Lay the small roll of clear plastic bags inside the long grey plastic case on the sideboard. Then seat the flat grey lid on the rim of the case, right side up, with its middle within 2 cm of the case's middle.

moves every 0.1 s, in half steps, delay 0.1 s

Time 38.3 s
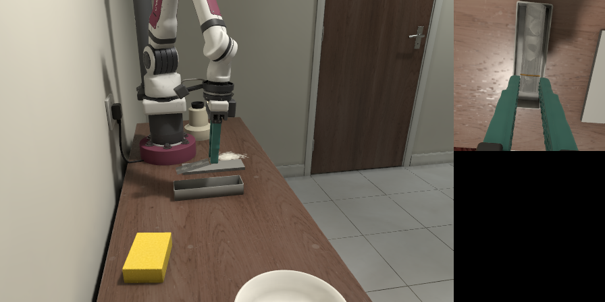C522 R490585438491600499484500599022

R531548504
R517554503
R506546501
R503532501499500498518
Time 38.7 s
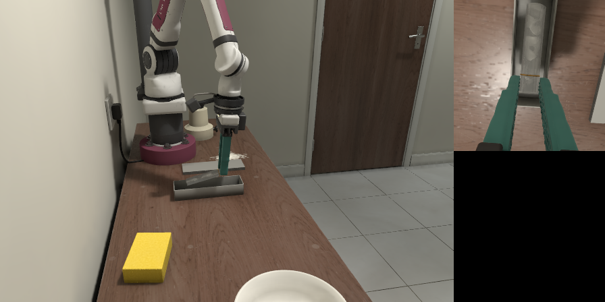C522 R496594439491600499484499599022

R500516500
hold
hold
hold
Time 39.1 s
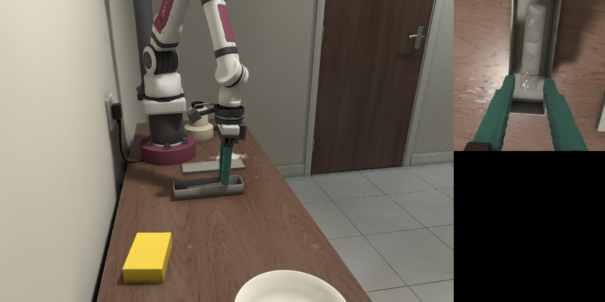C522 R496598439491600499484500599033

hold
hold
hold
R496478519498500504540
R490454543494498509500
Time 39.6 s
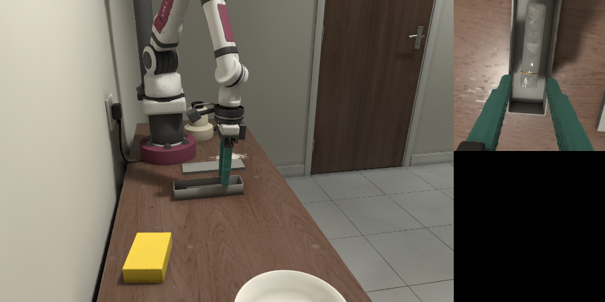C522 R496598439491600499484500599040

R481448570493498512500
R475456593495500515500
R474474598499500517500
R475496593504502517500
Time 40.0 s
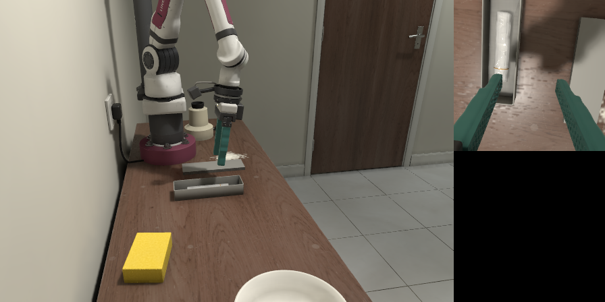C522 R492588453484598493483504598070

R478516576504502514500
R484526556503502512500
R491518530
R496508512504500502500
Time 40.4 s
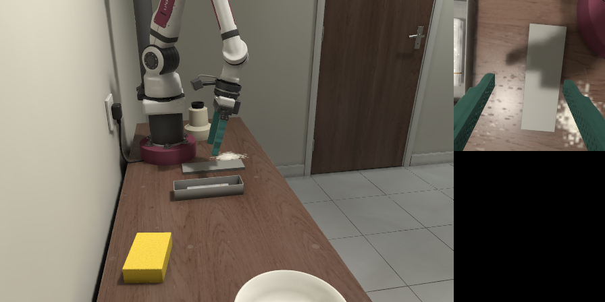C522 R488590469473596493483502599080

R499502503
hold
R501502502
R503520508
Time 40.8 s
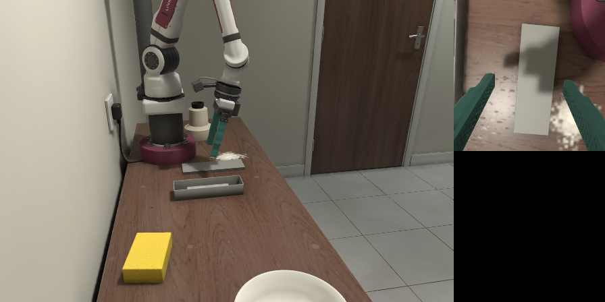C522 R487591470472596495483500599080

R504538517
R503548515
R504550509
R502542503
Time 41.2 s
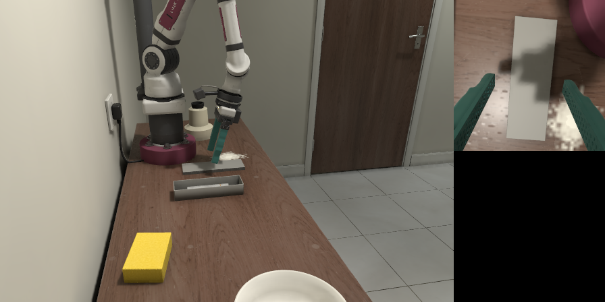C522 R488598473471596495483500599080

R501528502
R500514500
hold
hold
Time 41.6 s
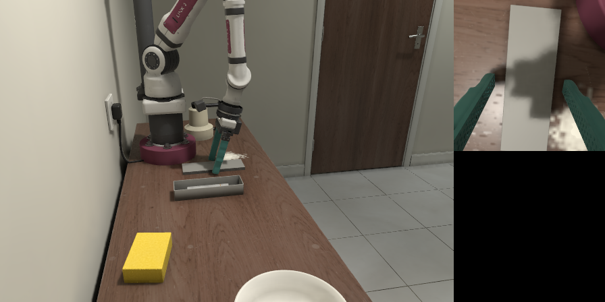C522 R488605473472596495483500599080

hold
R500500500500500500471
hold
hold
hold
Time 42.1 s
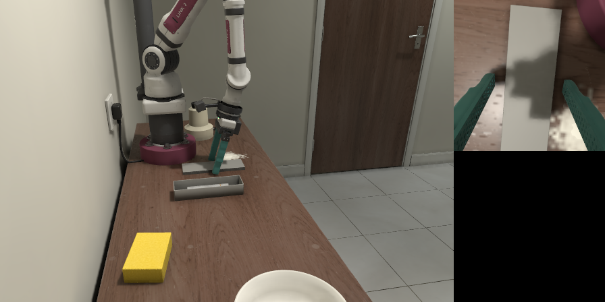C522 R488605473472596495483500599079

hold
hold
hold
R500500500500500500492
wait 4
R501474490497500499500
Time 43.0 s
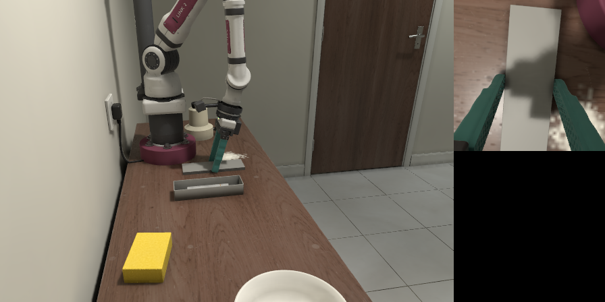C522 R488605473472596495483500599056

R501446473494500499500
R493432449492502498500
R484432432491502497500
R473448422491502497500
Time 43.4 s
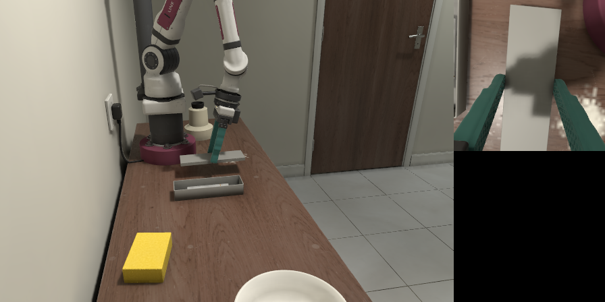C522 R487594466474596492484504599056

R467470421489500498500
R468484433490498499500
R473490448
R485496469
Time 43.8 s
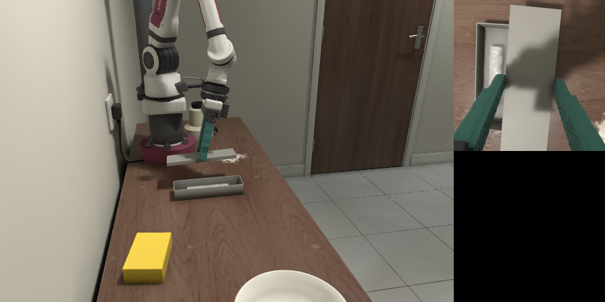C522 R481588451478597487484509598056

R495498489497500502500
hold
hold
R510506482
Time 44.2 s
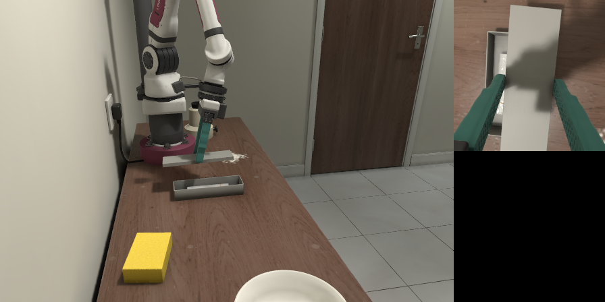C522 R480587449477596486484511598056

R519512464
R523516459
R523518461
R518522469
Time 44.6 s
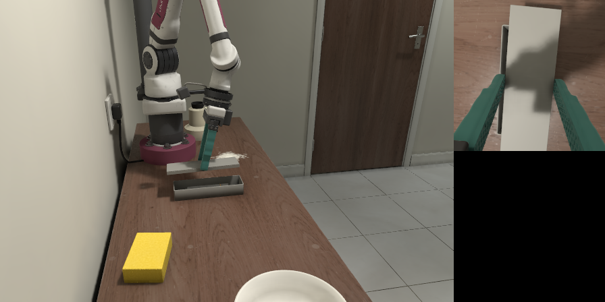C522 R484590442476596486484510598056

R510522482499498498500
R505520492
R503518498
R500516500
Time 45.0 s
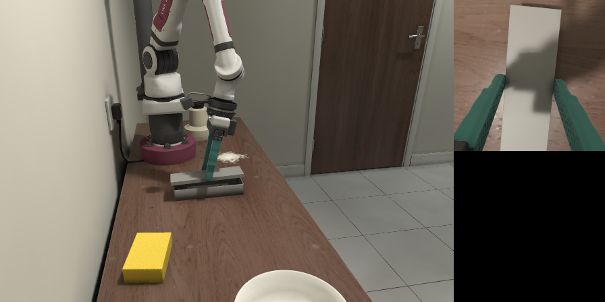C522 R486595438477596486484510598056

R500512500
R503506498
R507504496
R504506495504500502500
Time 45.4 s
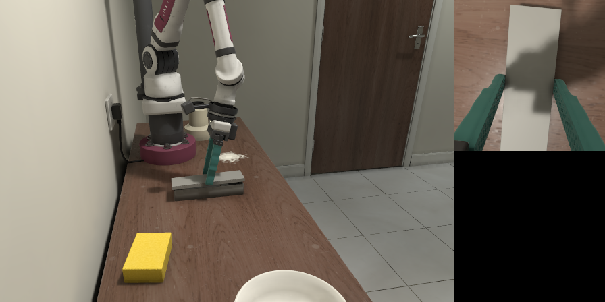C522 R486597438477596486484511598056

R501508497509500506500
R500510500512500507500
R500510500512500507500
R500506500508500505500
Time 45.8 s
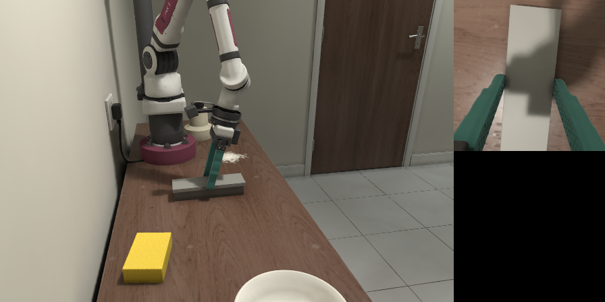C522 R487599438473596492483503599056

R500502500
R500502500500500500500
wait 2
R500502500500500500524
hold
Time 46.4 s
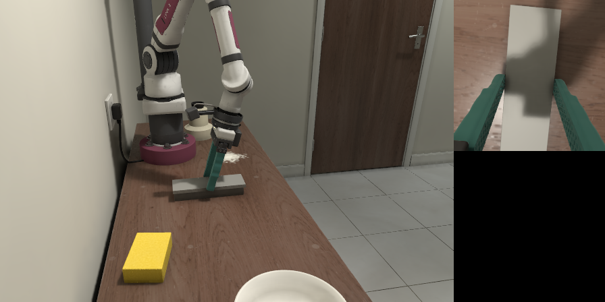C522 R487599438472596495483500599056

hold
hold
hold
hold
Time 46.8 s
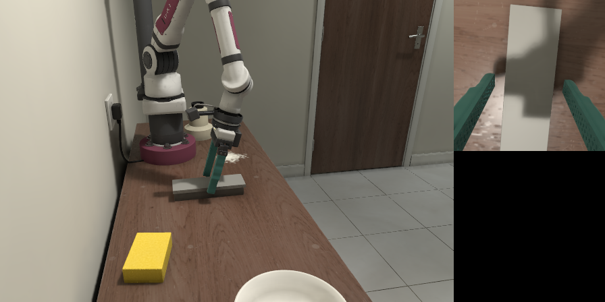C522 R487600438472596495483500599080

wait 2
R500476500
R498452501
R498436501
R497428499
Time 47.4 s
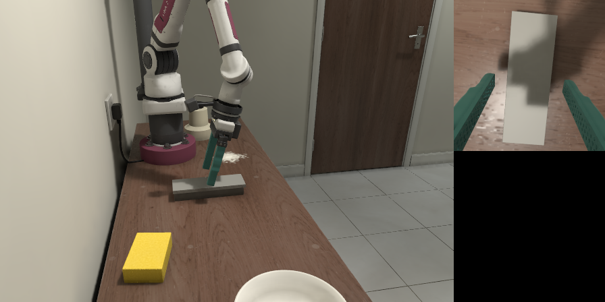C522 R487595438472596495483501599080

R496430498
R494438499
R494448499
R496460501
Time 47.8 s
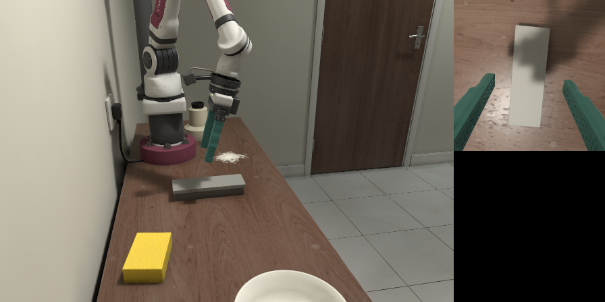C522 R486580437473596495483501599080

R497476499
hold
hold
hold
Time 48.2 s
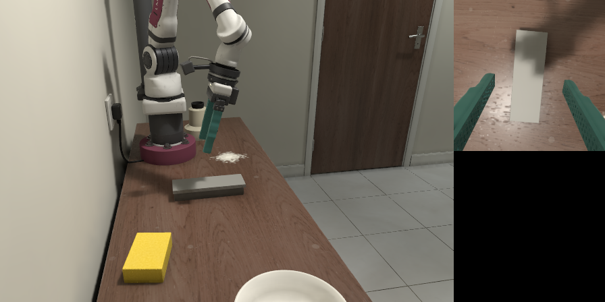C522 R485575437472596495483500599080

hold
hold
hold
hold
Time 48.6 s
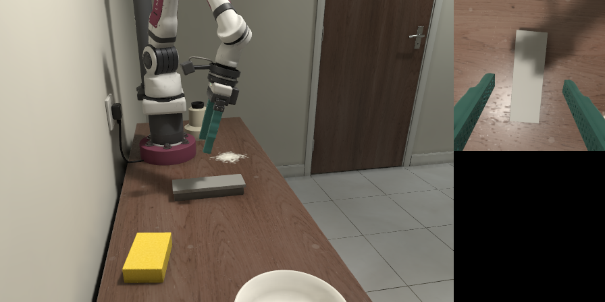C522 R485575437472596495483500599080

hold
hold
hold
hold
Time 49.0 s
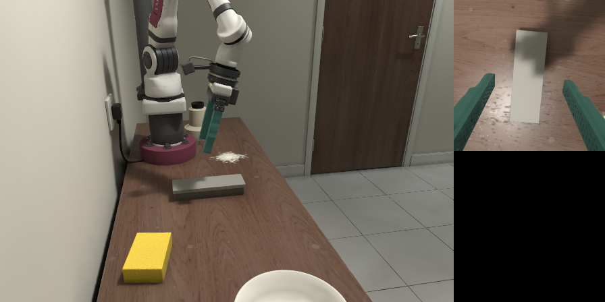C522 R485575437472596495483500599080

done
